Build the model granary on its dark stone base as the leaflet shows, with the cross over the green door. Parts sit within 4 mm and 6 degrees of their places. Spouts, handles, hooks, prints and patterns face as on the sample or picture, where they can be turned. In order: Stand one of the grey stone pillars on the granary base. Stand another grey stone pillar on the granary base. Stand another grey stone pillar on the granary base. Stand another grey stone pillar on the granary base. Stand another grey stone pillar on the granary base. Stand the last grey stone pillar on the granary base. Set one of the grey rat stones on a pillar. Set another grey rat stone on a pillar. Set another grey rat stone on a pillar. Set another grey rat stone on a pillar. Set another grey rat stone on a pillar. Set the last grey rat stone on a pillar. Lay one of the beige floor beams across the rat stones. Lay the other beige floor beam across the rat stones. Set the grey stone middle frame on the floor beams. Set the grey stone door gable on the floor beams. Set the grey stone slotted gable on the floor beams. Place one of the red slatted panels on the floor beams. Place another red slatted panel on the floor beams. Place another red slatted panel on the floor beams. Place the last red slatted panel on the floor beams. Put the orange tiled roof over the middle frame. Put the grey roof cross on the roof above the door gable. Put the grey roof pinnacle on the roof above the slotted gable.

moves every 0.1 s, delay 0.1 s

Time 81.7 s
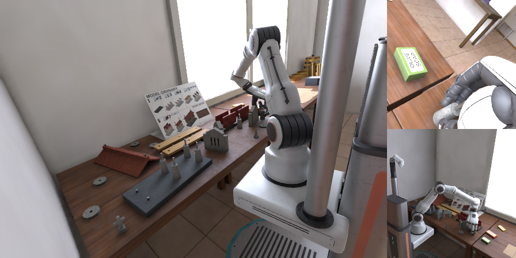C522 R598605536505600499594495467018t522545676i533584678m509584678r486557589l470556580e569500449

Rr500501496l500501497
Ri499493498r500501496l500501497
hold
Rr500501496l500501497
R499498499
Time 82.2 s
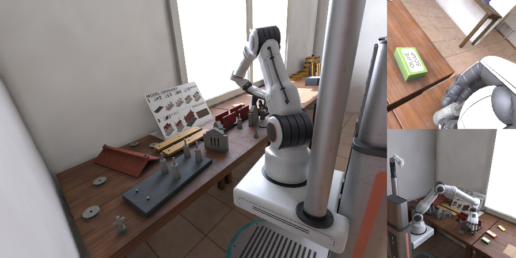C522 R598605536505600499594495467018t522545676i534584677m509584677r486558584l470558576e569500449

R499490499r499501497l500501497
R500479499
R500465499r499502499
R499455498t501517495i498492497m500490496r500502499
R496450495500498500500t501519494i498491497r500502499
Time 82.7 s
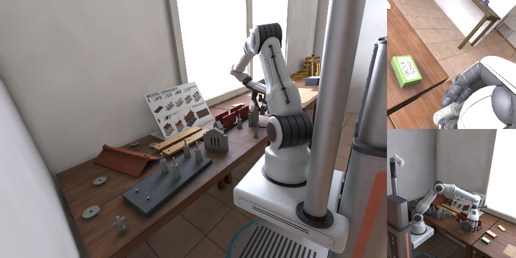C522 R598594536505600499594495467018t522545676i534584677m509584677r486560580l469559572e569498446

R493448491500497500500t501522493i498490497m499488495
R487451484500495500500t502523493i498489497
R480458477500493500500
R474466469499491500500
R470477465499491500500
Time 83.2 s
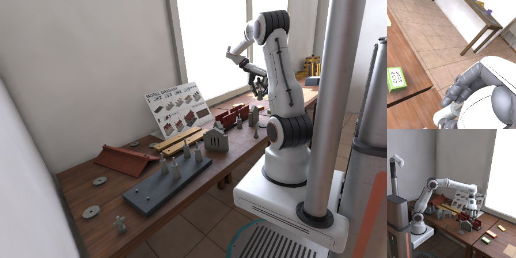C522 R591569528505600500597496476017t522545676i534583678m508583677r486561579l469559572e568490432

R467486462500491500500
R465494460499490500500
R464499459499490500500
R465501460499491500500
R465502460499490501500
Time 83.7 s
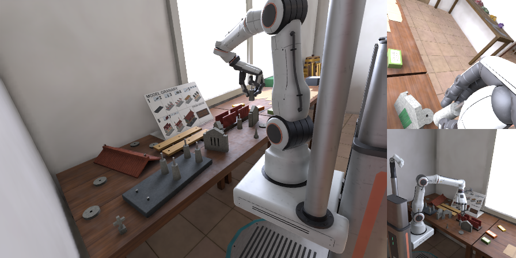C522 R572564507505600501600495495017t522545676i534583678m508583677r486561579l469559572e569484409

R465503460499490501500
R466503460499491501500
R465503461498490501500
R465503460498490501500
R464503460499490501500
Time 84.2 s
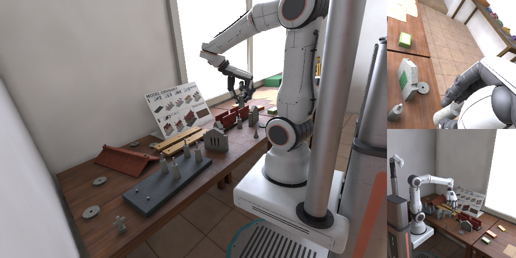C522 R552565486505600502599494514017t522545676i534583678m508583677r486561579l469559572e575483394

R465503460499490501500
R465503460498490501500
R465503461498491501500
R464503461498491501500
R464503460498490502500t501523493m500488495
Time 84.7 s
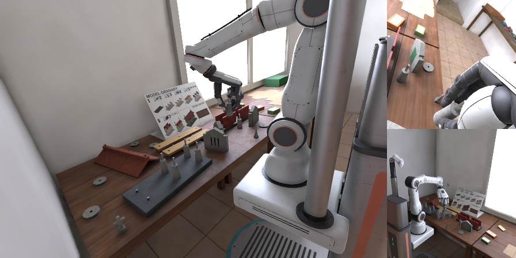C522 R533567464506600503595493532017t522545676i534583678m508583677r486561579l469559572e583484390

R464503460498490502500
R464502460498490501500
R464502460498490501500
R465503461498490501500
R465503461498490501500
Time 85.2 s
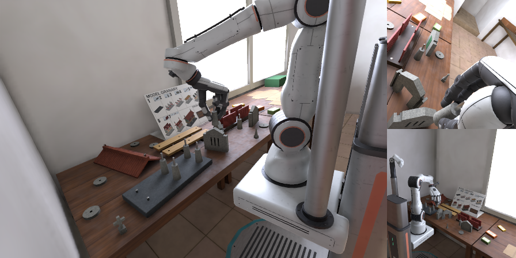C522 R513568442505600504587494549017t522545676i534583678m509583678r486561579l469559572e582484395

R464502461499490502500
R464502460499490502500
R464503460498490501500
R464503460498490501500
R464502460498490501500
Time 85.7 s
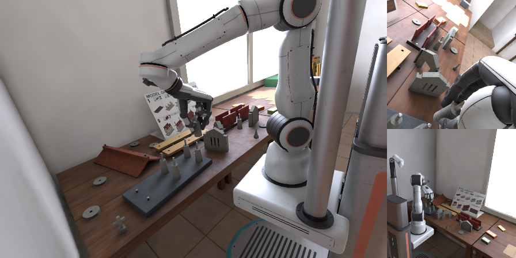C522 R493570421504600505576493565017t522545676i534583678m509583678r486561579l469559572e570483397

R465502460498490501500
R465503461498490501500
R465502461499490502500
R464502460499490502500
R464503460498490501500
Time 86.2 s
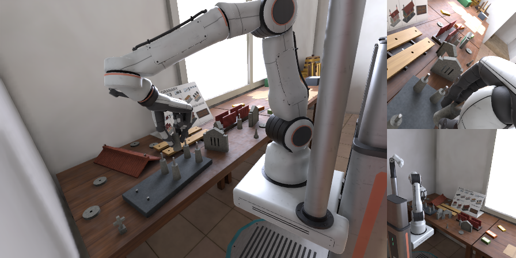C522 R473571399503600506562494578017t522545676i534583678m509583678r486561579l469559572e554485393

R464503461498490501500
R465505462499490501500
R467513463499491501500
R469523466499492502500
R476534474499494502500
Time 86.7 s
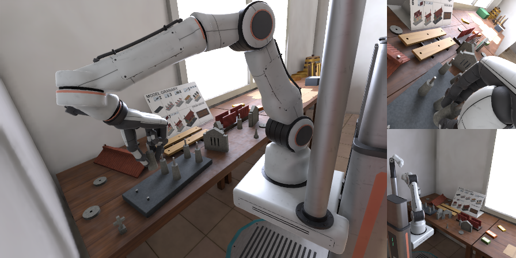C522 R454576378503600506548494588017t522545676i534583678m509583678r486561579l469559572e537492383

R485540483499496501500
R492537492
R497528497
R499514500
R500504501
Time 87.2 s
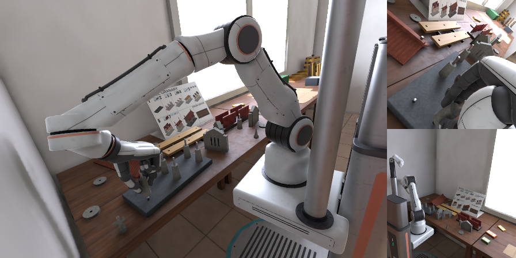C522 R448594371502600506543494590017t522545676i534583678m509583678r486561579l469559572e527499376

R501500501499500501500
hold
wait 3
R501499501
R502499502t500522493i498489496m499487494
hold
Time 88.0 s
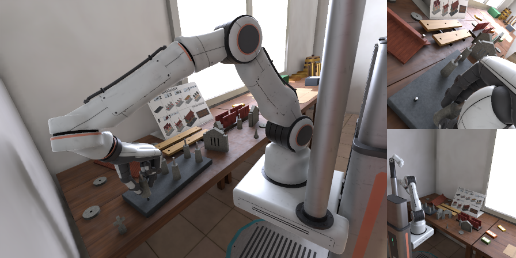C522 R448594372502600505543495590017t522545676i534583678m509583678r486561579l469559572e527499377

hold
hold
R501500500
R501502500
R501504500501500499500
R501505500
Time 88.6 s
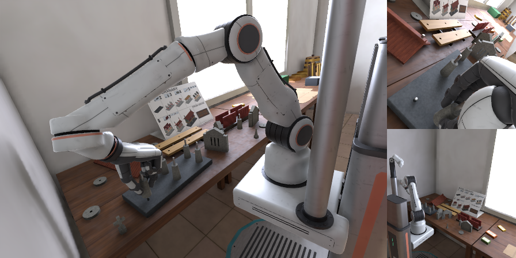C522 R448595372502600505543495590017t521545676i534583678m509583678r486561579l469559572e527498377

R501504500
R501503500
R501504500
R501504500
R501504501
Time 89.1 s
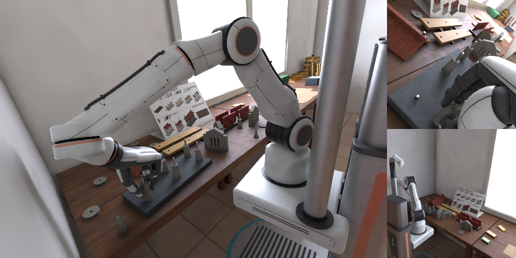C522 R449598372503600506543494590017t521545676i534583678m509583678r486561579l469559572e526500376

R501504501
R501504501
R501502500
hold
hold
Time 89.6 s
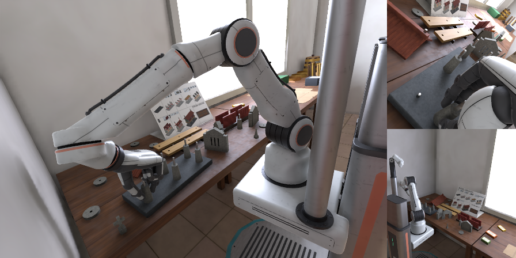C522 R449600372502600506543494590017t521545676i534583678m509583677r486561579l469559572e525500376

R501501501t501520494i498491496m500488494
Rt500509498i499496499m500495498
Rt500499500i500501500m499500500
Rt500499500m499501500
Rt500499500i500501500m500502500
R501499500t500498500i500502500m500502500
R501489500t500497500i500504500m500504500
R501476501t500490500i500513500m500511500r500500504l501498505
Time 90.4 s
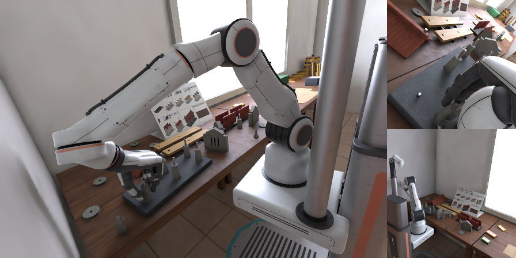C522 R449600372503600506543494590023t521542676i534586678m508586678r486561579l469559572e525500376

R501462501t500488500i500516500m501515500r500498505l500498505
R503453503t500492500r500497510l501497508
R509452511r500499506
R515455520501502499500m500502500r500500505l500500504
R523468530502503499500r500500503l500500502
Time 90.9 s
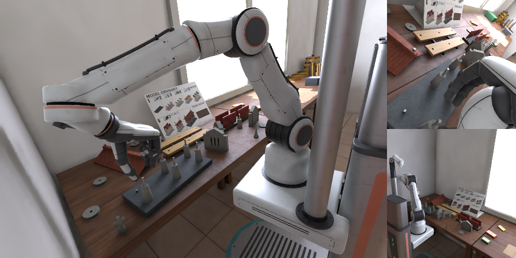C522 R451577375502600505544494590050t521530676i534602678m509602678r486558589l470555581e532495379

R529481538502503499500r500500503l501500503
R533492543502503498500l501500502
R534499544503503498500r500499502l501500502
R534503544503503498500
R534503545503503498500
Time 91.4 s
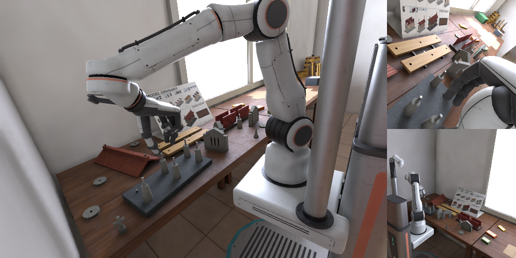C522 R467571396504600508548491587051t521530677i534602678m509602678r486558593l470556584e548487389

R534502545503503499500
R534502544503504499500
R534502543503504498500
R534503544503503498500
R534503545503503498500
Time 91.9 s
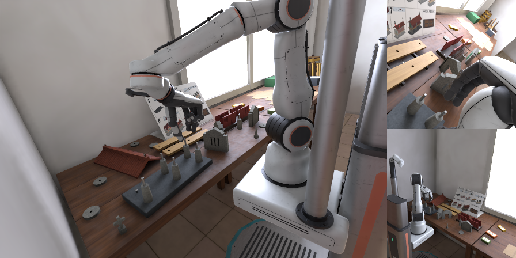C522 R485572419506599510553488584051t521530677i534602678m509602678r486557593l470556584e565483396

R534503545503503498500
R533502543503503498500
R534502544503504498500
R534503544503504498500
R534503543503503498500
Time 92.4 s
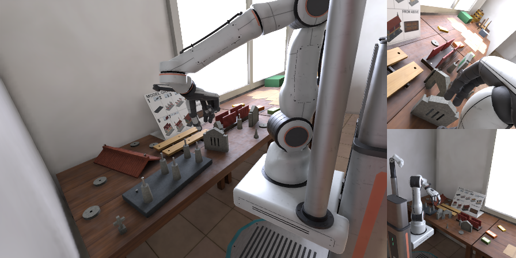C522 R504574443509599512557485581051t521530677i534602678m509602678r486557593l470556584e580483397

R534502543503503498500
R534502544503503498500
R533503544503503498500
R533503543504503498500
R534502544504503498500
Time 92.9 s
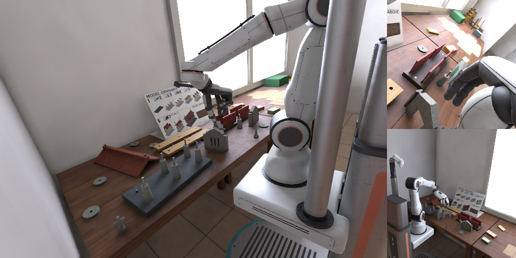C522 R522575467512598514561482577051t521530677i534602678m509602678r486557593l470556584e588485391

R533502544503503498500
R533502544503503498500
R533503543504504498500
R533503543504504498500
R532504542504503498500
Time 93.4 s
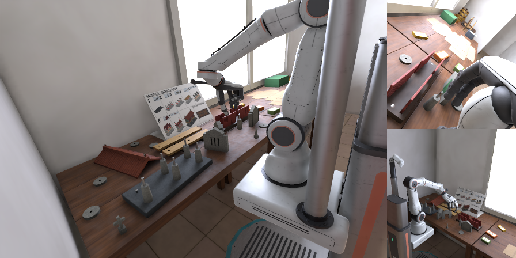C522 R541577490515598515565479573051t521530677i534602678m509602678r486557593l470556585e585484387

R532509542
R529516537503502499500
R519523525
R510525513
R504516504
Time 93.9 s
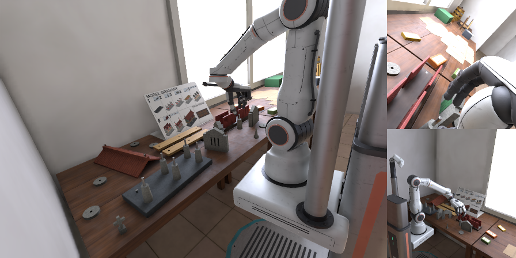C522 R555585509516597517567477571051t521530677i534602678m509602678r486557593l470556585e576483393

hold
hold
R500500500
hold
hold
hold
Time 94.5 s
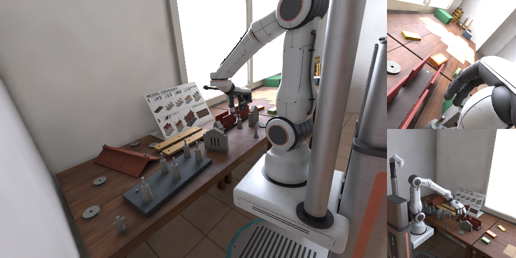C522 R555588509517597518567475570051t521530677i534602678m509602678r486557593l470556585e575483395

R500501499
hold
R500500500
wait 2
R500508500t500505500i500496500m500495500
R500517500
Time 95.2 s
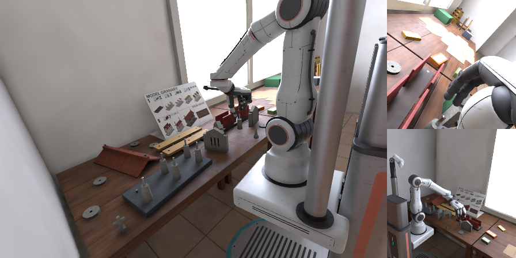C522 R555588509517597519567475570050t521531677i534602678m509602678r486557593l470556585e574483395

R501524500i500496500m500495500
R501525500t500504500i500496500m500495500
R500524500500500500500i500496500m500495500
R500522499t500504500i500496500m500495500
R500516499t500504500i500496500m500495500
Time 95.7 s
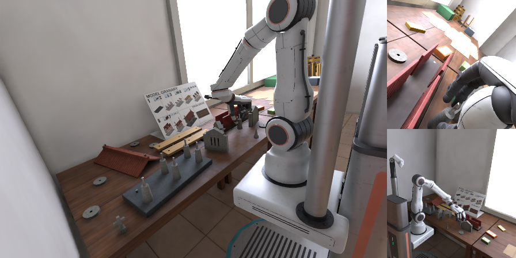C522 R555601509517597518567475570035t521537677i534595678m509593678r486557593l470556585e570483402

R500511500t500504500i500496500m500495500
R500505500t500504500i500496500m500495500
Rt500504500i500496500m500495500
Rt500499500i500496500m500495500
Ri500496500m499500500
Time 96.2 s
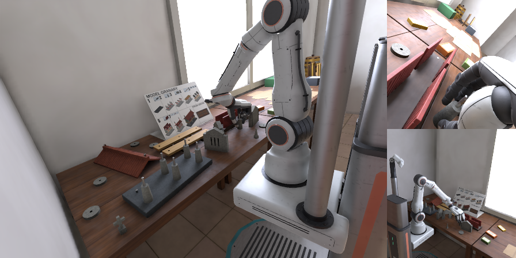C522 R555606509517597518567475570024t522542677i534589678m509587678r486557593l470556585e568484405

Ri500496501m500501500
Ri500496500
Ri500495500
Ri500493500
Rt500506499i499497499m500497499
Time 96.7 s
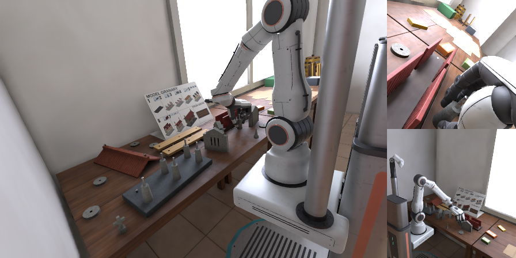C522 R555606509517597518567475570023t521540677i534583678m509587678r486557593l470556585e568484405

Rt501513497i499496498m500494498r500500496l500500497
Rt501514497l501500496
Rt502513497i499495498m499495498r500500496l501501496
Rt502514496i498493497m499494497r500500496l501501496
Rt502516496i498492497m499493497r500500496
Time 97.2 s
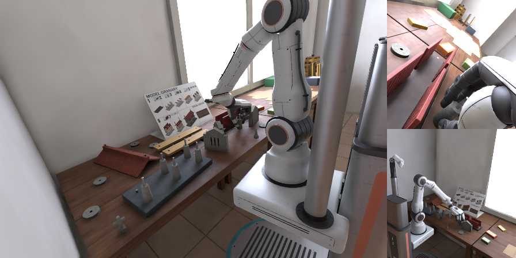C522 R555606509517597518567475570019t521543676i534583678m509585678r486557589l470556580e568484405

Rr500501496l500501497
Rt501517495i498491497m500493497r500501496l500501497
Rr499501496l500501497
R500498500
R500491500r499501497l500501497
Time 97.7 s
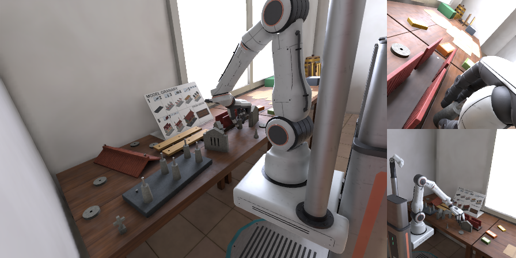C522 R555606509517597518567475570018t521544676i533583678m509584677r486558583l470558575e568484405

R500481499
R499467497500499500500
R496457495500497500500t501518495i499490497m500492497r500502499l500501499
R491452490500495500500t502520494i498489497m500491497
R486453484500493500500t502523493i498488496m500490496r500502499
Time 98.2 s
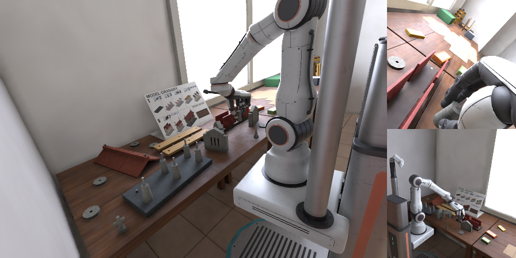C522 R553590508516597519564475572018t521544676i534582678m509584677r486560580l469559572e574483396

R481460477500492500500t502524493
R475467471499491500500
R469478467499490500500
R466486464499490500500
R466494462499490500500
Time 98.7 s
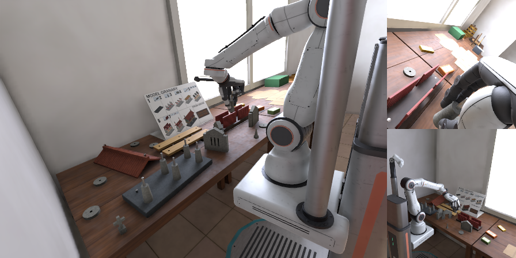C522 R540572493513597522552474582018t521544676i534582678m509584677r486561579l469560572e588486382

R465498461498490500500
R465501461498490501500
R464501461498490501500
R464502461498490501500
R464502462498490501500
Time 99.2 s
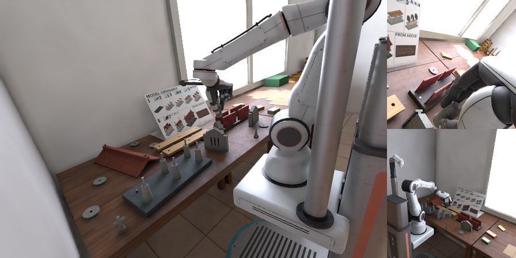C522 R520570472510596525536473590018t521544676i534582678m509584677r486561579l469560572e598488386

R465501462498490500500
R465501462498490500500
R464501461498490501500
R464502461498490501500
R464501461498490501500
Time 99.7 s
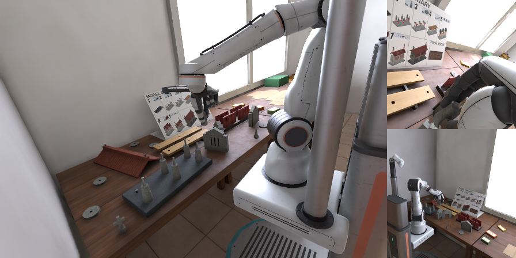C522 R500571451505596526519473595018t521544676i534582678m509584677r486561579l469560572e595486395

R465501461498490500500
R465501461498490500500
R464501462498490501500
R464501462498490501500
R465501462499490501500
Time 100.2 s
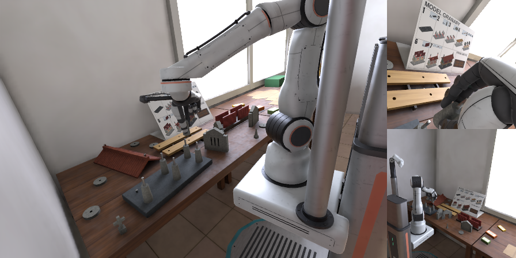C522 R481571430501597526501474597018t521544676i534582678m509584677r486561579l469560572e582484399

R465501461499490501500
R465501462499490501500
R465500462498489501500
R465500462498489501500
R464500462499490501500
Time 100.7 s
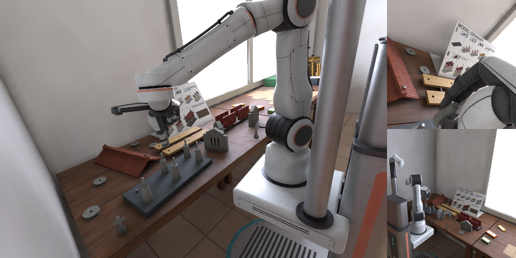C522 R461571409496597525483475595018t521544676i534582678m509584677r486561579l469560572e568483395

R464501462499490501500
R464501461499491501500
R466503463499493501500
R469512467499495501500
R475523473
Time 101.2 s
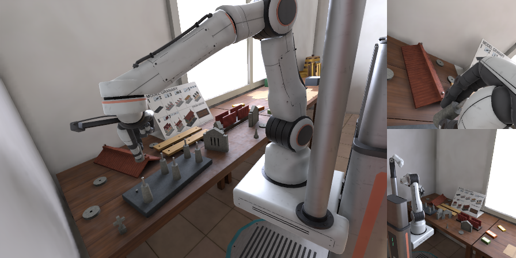C522 R441573388492597524469475592018t521544676i534582678m509584677r486561579l469560572e552486387

R486536484
R496544495499499501500
R500539501
R501529502
R501515501
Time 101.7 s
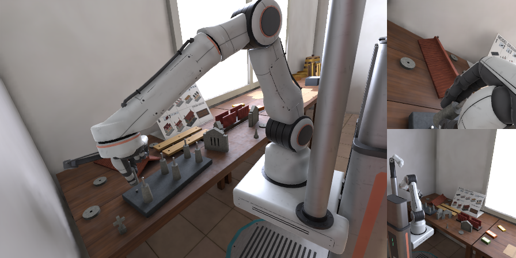C522 R436592382492597524468475591018t521544676i534582678m509584677r486561579l469560572e540491380

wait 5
R501499501
hold
hold
hold
R500500501499500499500
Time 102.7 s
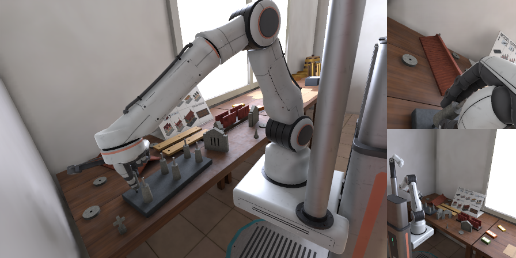C522 R436594382491597523468475591018t521544676i534582678m509584677r486561579l469560572e539492380

R499502501497500497500
R499504502496500496500
R500504502497500497500
R501504501
R501503500499500500500
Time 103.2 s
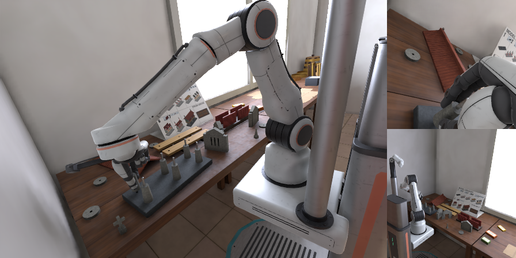C522 R435596382496598519467481592018t521544676i534582678m509584677r486561579l469560572e538492381

R501504500
R501504501
R501504501
R501504501
R501504500
